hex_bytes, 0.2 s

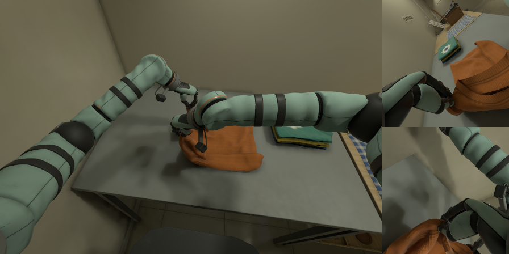R -32 453 329, 3 99 15, -88 -4 47, 0, tips 14 38 103, 19 48 105, 5 44 104. L -9 455 465, 5 100 1, -97 5 -24, 0, tips 15 -36 104, 19 -47 106, 6 -41 104. Base. Head 8 46. Camera 597, -1 78 62, 100 1 0

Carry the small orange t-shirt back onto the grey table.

8B994D94881B8277FAFFF8008008008008008008008008007769709427D28167FFFFF800800800800800800800800800800800800800800
